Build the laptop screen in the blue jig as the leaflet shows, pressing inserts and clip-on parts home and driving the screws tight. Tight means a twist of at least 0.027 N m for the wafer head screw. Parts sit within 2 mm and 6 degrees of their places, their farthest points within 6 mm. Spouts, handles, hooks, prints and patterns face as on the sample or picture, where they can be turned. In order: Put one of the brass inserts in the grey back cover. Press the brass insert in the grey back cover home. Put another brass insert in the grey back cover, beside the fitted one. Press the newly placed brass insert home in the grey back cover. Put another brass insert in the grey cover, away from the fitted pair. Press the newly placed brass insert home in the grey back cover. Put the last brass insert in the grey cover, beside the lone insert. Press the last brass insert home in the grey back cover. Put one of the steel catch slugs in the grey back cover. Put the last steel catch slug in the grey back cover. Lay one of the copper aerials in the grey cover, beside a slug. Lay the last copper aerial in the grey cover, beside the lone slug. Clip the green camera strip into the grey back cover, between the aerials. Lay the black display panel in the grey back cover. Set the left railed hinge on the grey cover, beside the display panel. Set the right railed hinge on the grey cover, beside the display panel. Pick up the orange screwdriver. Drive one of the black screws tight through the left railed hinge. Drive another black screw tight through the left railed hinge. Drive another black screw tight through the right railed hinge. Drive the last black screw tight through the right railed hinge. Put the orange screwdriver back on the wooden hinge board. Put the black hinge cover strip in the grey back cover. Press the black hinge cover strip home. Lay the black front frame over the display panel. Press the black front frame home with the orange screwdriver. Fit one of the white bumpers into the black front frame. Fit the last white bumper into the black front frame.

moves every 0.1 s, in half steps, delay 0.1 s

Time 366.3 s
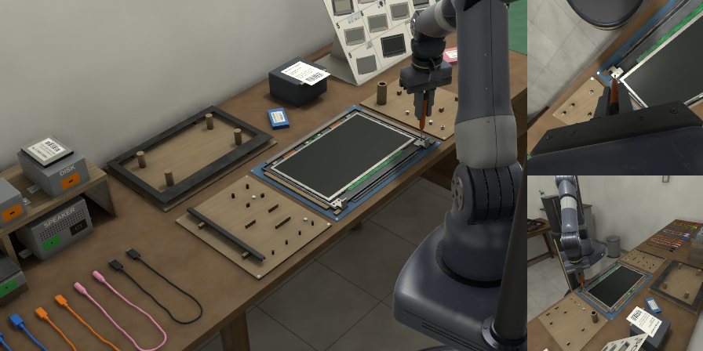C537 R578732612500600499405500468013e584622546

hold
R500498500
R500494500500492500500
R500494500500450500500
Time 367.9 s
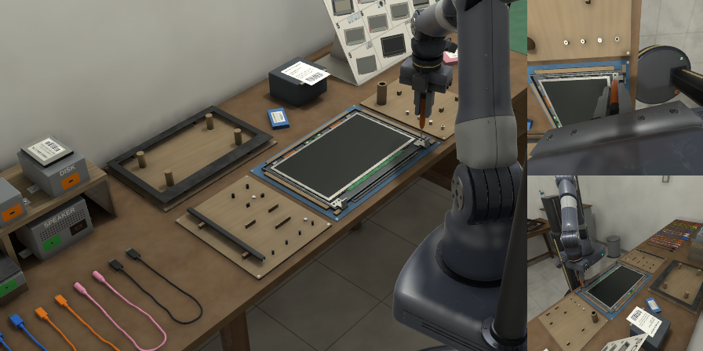C537 R578731612500600501590500457013e584621544

R499500498500380500500
R499500498499380498500
R500500500499380498500
R500498500500378500500
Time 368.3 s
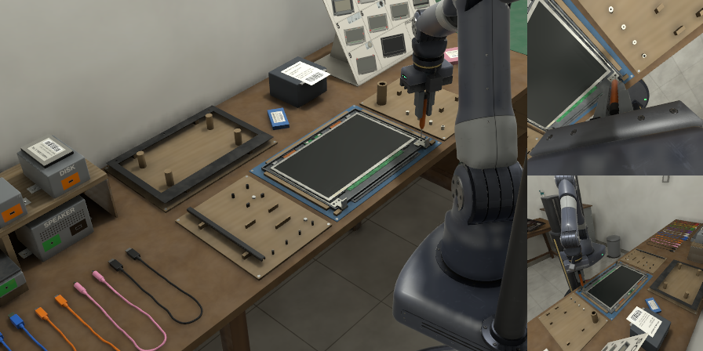C537 R578731612500600500591500543013e584621545

R502498499500380500500
R502498499500382500500
R500500500500380500500
R500500500500380500500
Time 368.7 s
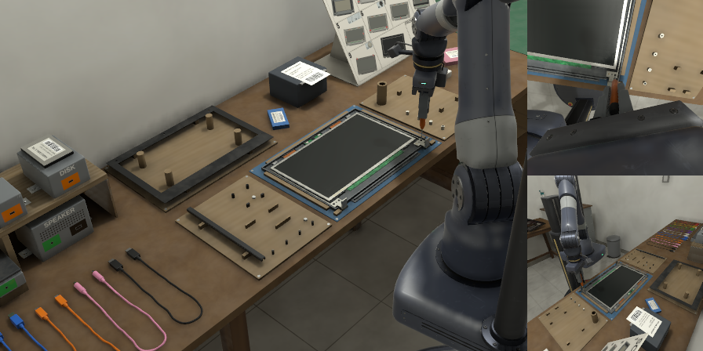C537 R578731612500600500523500597013e584621545

R500498500502380499500
R500498500501380502500
R500498500500380500500
R500500500500380500500
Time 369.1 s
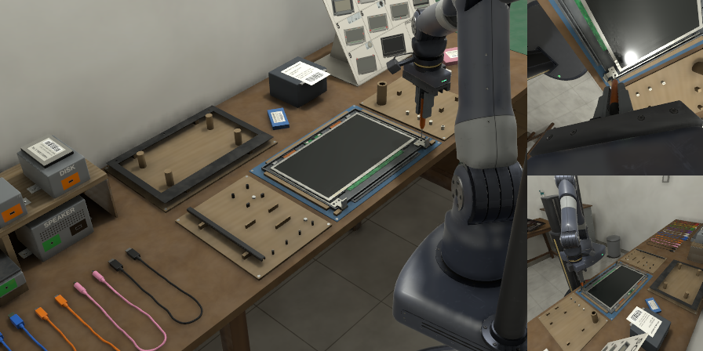C537 R578731612500600500438500579013e584621545

R498500501500390500500
R500504500500428500500
R501508497500482500500
R501506497500546500500
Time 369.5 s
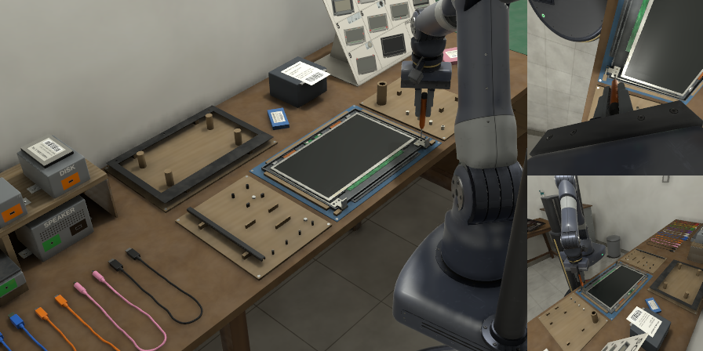C537 R578732612500600499401500516013e584622546

R500504500500596500500
R500504500500616500500
R501504497500622500500
R501504497501622502500
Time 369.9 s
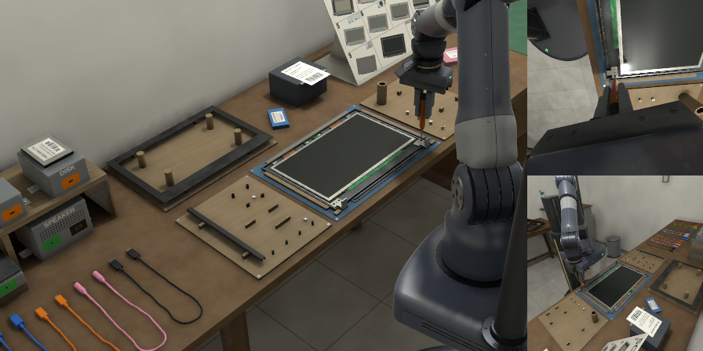C537 R578732612500600499424500565013e584622546

R501504497500622500500
R499504498500622500500
R499504498500622500500
R499504498500624500500
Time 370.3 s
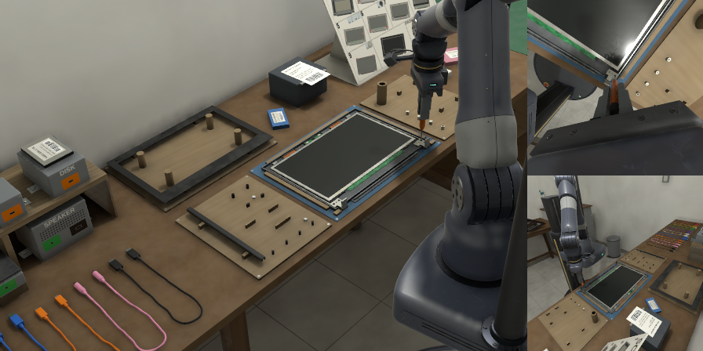C537 R578732612499600500504500600013e584621545

R500504500498622501500
R500504500498622501500
R499504498501622502500
R499504498502622499500
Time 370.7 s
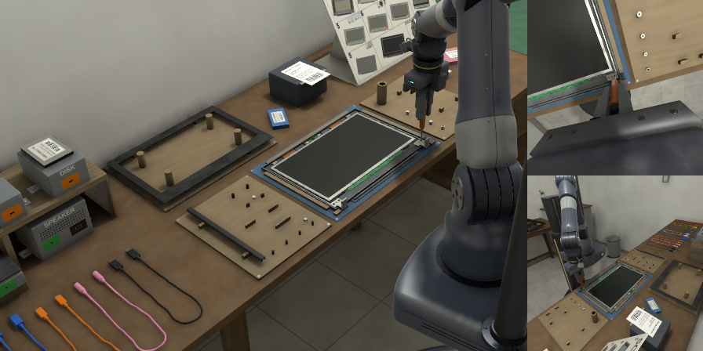C537 R578732612500600500581500559013e584621545

R499504498500622500500
R500504500499622503500
R499504498501622502500
R499504498500622500500
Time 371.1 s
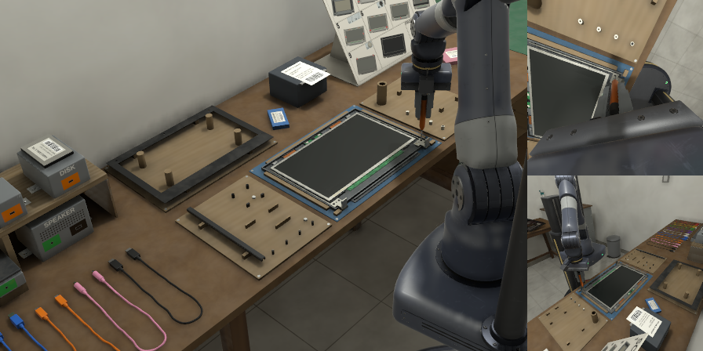C537 R578732612500600501597500474013e584621545

R499502498500622500500
R500502500501624502500
R500502500501622502500
R500502500500622500500
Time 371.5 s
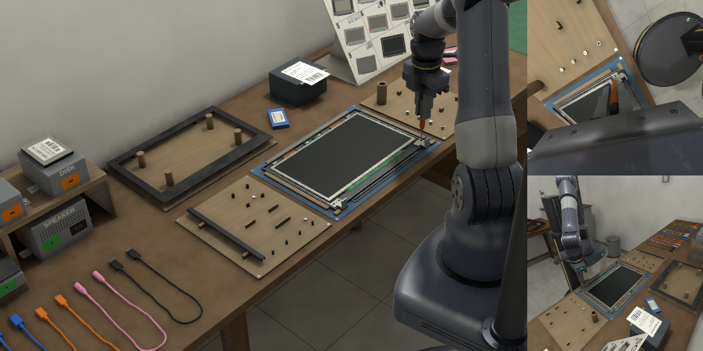C537 R578732612501600501540500408013e584621545

R499502498500622500500
R499502498501622502500
R500502500501622502500
R502502499498622501500
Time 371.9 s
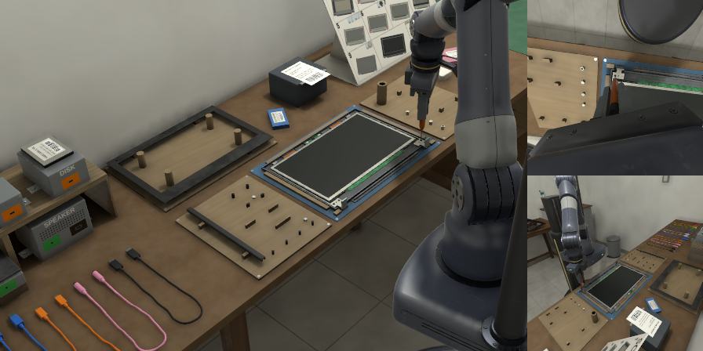C537 R578732612501600500454501411013e584621545

R502502499500614500500
R499502498500574500500
R499502498500528500500
hold
